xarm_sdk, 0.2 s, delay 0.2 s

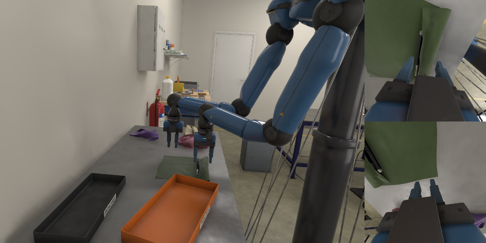R 532 -205 68, 0 0 -100, 100 -3 0, 26. L 381 -87 51, 0 0 -100, -100 2 0, 58. Base. Camera 442 892 469, 4 -97 -24, -100 -6 5
right.set_servo_cartesian([532.4, -205.0, 67.5, -180.0, -0.1, 88.3])
right.set_gripper_position(237)
left.set_servo_cartesian([381.4, -86.6, 50.8, -179.9, -0.1, -91.3])
left.set_gripper_position(525)
base.move(0.0, 0.0, 0.0)

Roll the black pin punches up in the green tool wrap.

right.set_servo_cartesian([547.7, -187.1, 60.7, -179.9, -0.1, 88.3])
left.set_servo_cartesian([444.8, -61.8, 65.5, -180.0, 0.0, -91.3])
left.set_gripper_position(236)
base.move(-0.1, 0.2, 0.0)
